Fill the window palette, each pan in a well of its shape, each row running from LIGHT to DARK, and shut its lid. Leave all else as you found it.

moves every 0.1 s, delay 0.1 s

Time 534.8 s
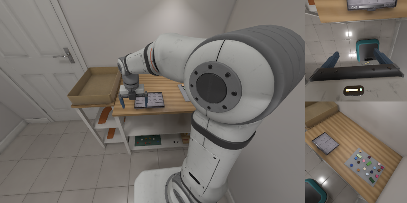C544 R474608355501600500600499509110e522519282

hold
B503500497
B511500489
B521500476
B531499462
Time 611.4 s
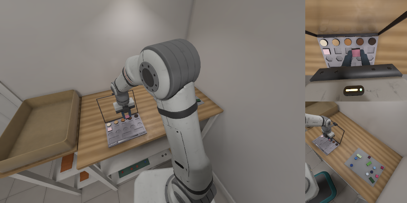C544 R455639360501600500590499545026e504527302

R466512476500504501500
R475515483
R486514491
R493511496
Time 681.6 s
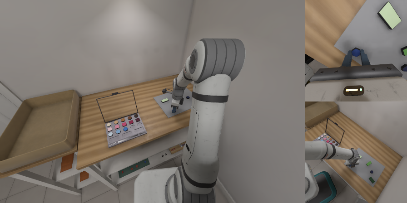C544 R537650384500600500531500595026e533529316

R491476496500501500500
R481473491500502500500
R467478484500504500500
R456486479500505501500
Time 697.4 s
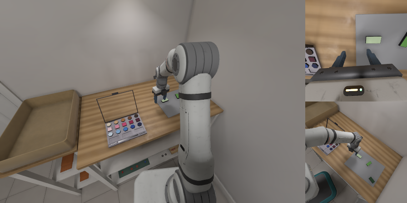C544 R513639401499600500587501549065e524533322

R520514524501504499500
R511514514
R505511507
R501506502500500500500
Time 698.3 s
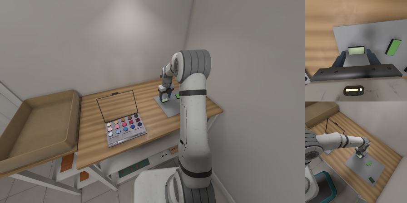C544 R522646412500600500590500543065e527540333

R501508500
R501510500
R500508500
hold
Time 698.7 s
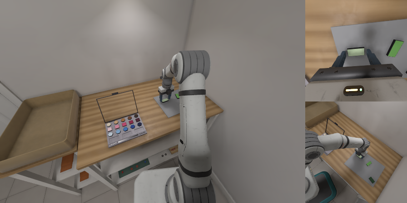C544 R522649412500600500590500543065e527541334

R500502499
hold
R500500500500499500487
hold
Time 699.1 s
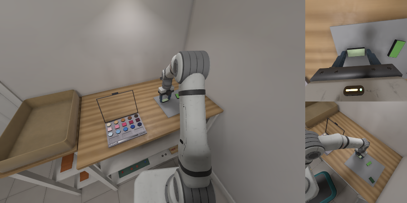C544 R522650412500600500590500544065e527541334

R500500500500500500500
hold
hold
R500500500500500500495
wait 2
R500493500
R498485499
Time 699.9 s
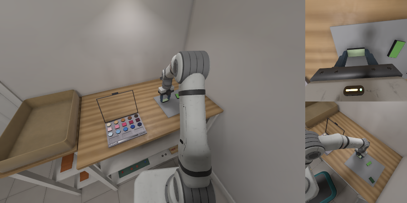C544 R522650412500600500590500544055e527541334

R492476492
R484472483
R473477472
R465485464
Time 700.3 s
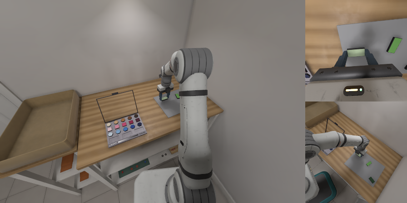C544 R519642409500600500590500544055e526537329

R460493459
R460497458499501500500
R460500458
R460500459
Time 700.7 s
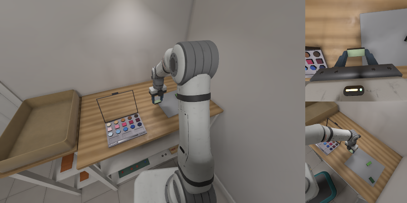C544 R504638394501600500590499543055e520530317

R459500459500501501500
R459500458
R460501458
R460500458499501500500
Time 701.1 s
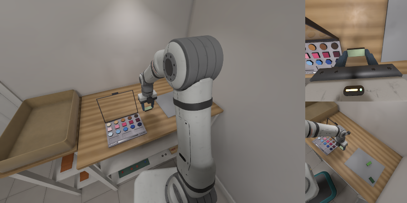C544 R488638377500600501591499542055e516526306

R460500458
R459500458
R459500459
R459501459499501501500
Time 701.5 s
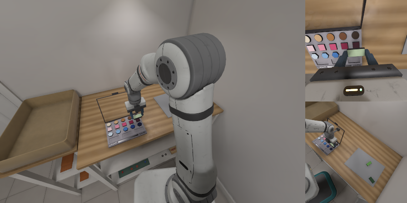C544 R471638360501600501591499541055e512524298

R459501459
R460502459
R461505460
R464508464
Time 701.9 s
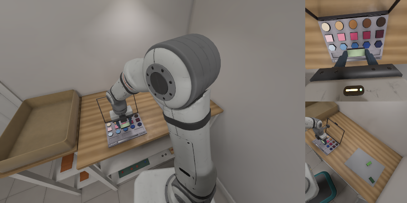C544 R455639344501600500591499541055e507523292

R471512471
R479514480
R488514489
R494511495
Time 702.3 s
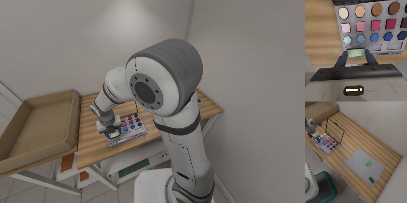C544 R443643331500600500591499541055e500524290

R499506498500501500500
hold
hold
hold
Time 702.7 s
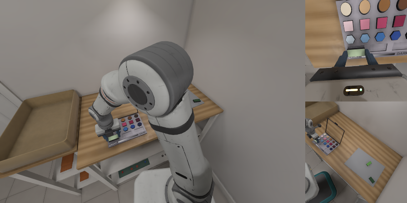C544 R442646330500600500592500540055e498525291

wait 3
R500503501
R500505502
R500506501
R500505500
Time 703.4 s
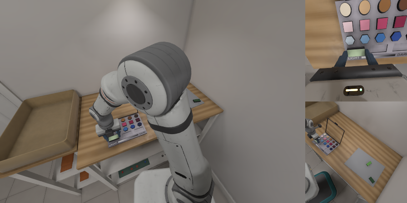C544 R442647330500600500592500540055e498526292

R500505500
R500505500
R500504500
R500503500
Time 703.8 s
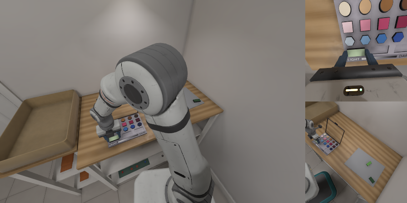C544 R441649330500600500592500540055e497526292

hold
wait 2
R500500500500500500510
R500500500500500500506
hold
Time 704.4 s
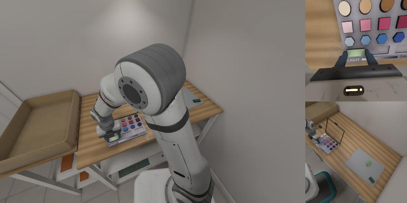C544 R441650330500600500592500540055e496527293

hold
hold
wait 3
R501492500
R502484502500499500500
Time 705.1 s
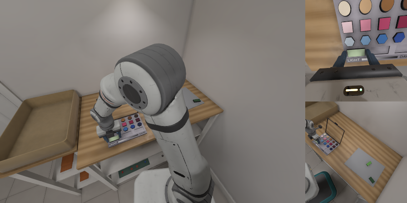C544 R441650330500600500592500540061e496527293

R511477509500496501500
R522476519500493500504
R533480529500490500500
R540487536500487500500
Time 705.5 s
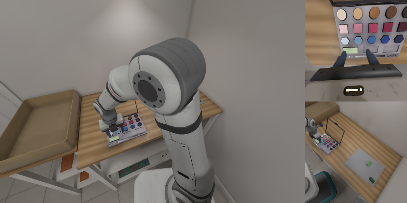C544 R447641336500600500589500546061e502524291

R544494539500485500500
R545498540501484499500
R544500539501484499500
R544500540501484499500
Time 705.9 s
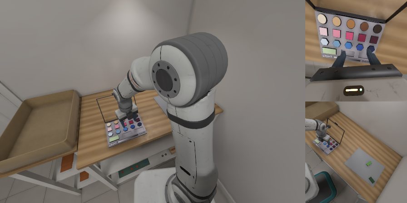C544 R465639351500600500577500564065e510523294

R545500540501483500500
R545500540501483499500
R545501540501483499500
R545501540501483499500
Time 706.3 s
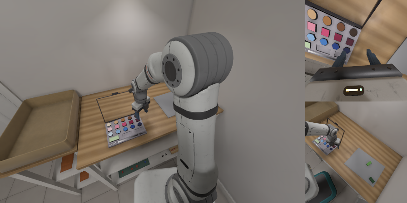C544 R483638367500600500560500580065e515523300

R545501540501483499500
R545500540501483499500
R545500540500483499500
R545500540500483500500
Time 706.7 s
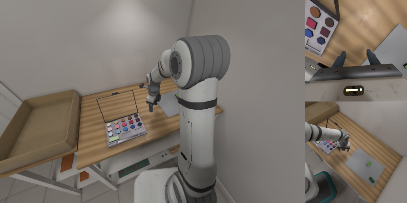C544 R501638383500600500539500592065e520526308

R545500540501483500500
R545500539501483499500
R544500539501483499500
R544501540501484499500
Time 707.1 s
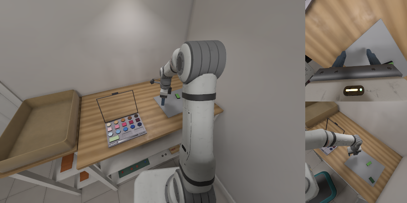C544 R520638399500600500516500599065e526531319

R545501540501484500500
R545502539501485500500
R543504537500486499500
R539507534500487499500
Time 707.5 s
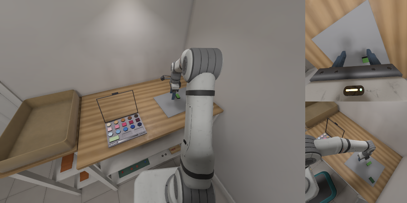C544 R538639415499600500494500600065e533538330

R531511528501490499500
R523514521501494500500
R513514512
R506511505
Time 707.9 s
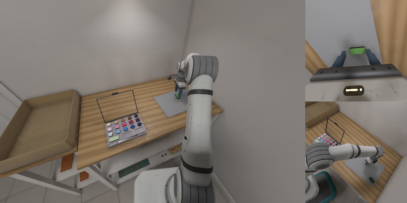C544 R550643425500600500482500598065e539547340

R502506501
hold
hold
hold
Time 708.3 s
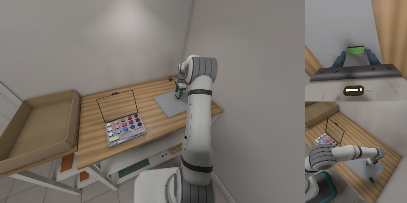C544 R551646426500600500482500598065e540549342

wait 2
R499504500
R499508500
R500510499
R500508499
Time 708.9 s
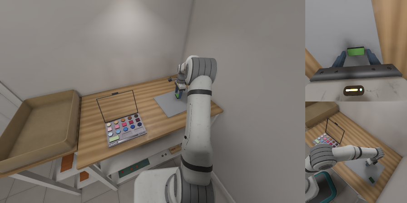C544 R550648426500600500482500598065e540550342

R500505500
hold
R500501500
R500500499500500500487
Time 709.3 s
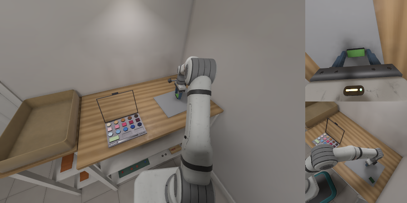C544 R550650426500600500482500598065e540551343

hold
hold
hold
hold
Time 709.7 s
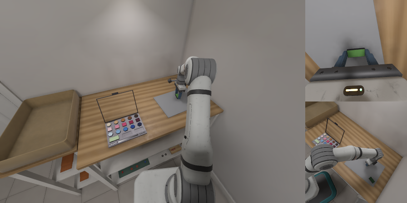C544 R550650426500600500482500598055e540551343

hold
R500492500500500500495
R499484499
R493476493500503500500
R484473484500507500500
R473477474500511500500
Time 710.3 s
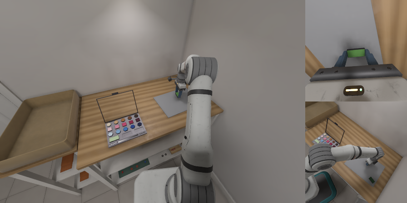C544 R549645425500600500483500599055e539548341

R464484465500514500500
R459493461499517500500
R458497460499518500500
R459499460499518500500
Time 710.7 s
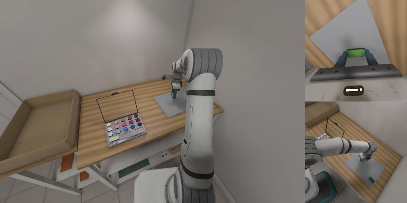C544 R536638412500600500502500600055e533537329

R458500460500518501500
R458500459500518501500
R458500460499518501500
R459500460499519500500
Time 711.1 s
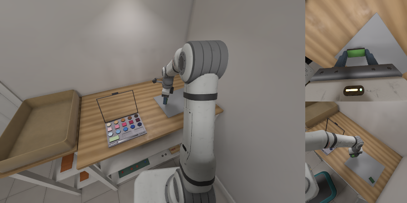C544 R519638396500600501528499596055e526530317

R459500460499519500500
R458500460499519501500
R458500460499519501500
R458501460499519501500
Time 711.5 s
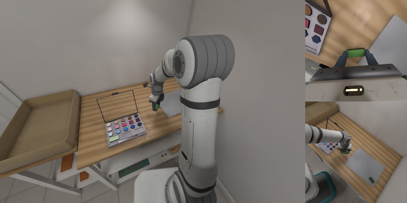C544 R502638380501600500552499585055e521525307

R459501460500519501500
R458500460500518501500
R458500460499518500500
R458501460499518500500
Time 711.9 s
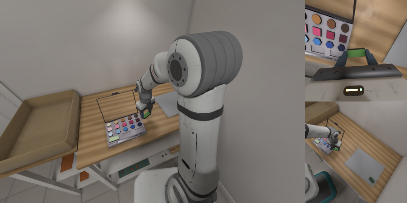C544 R485638363500600501573499569055e517522297

R458502460499517501500
R461505462499516501500
R464508465499514501500
R471512473499510501500
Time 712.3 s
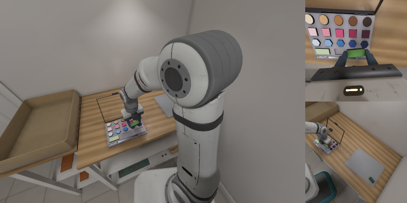C543 R469639347501600501587499549055e513522292

R478514480500506501500
R487514489
R494511495500501500500
R499506499
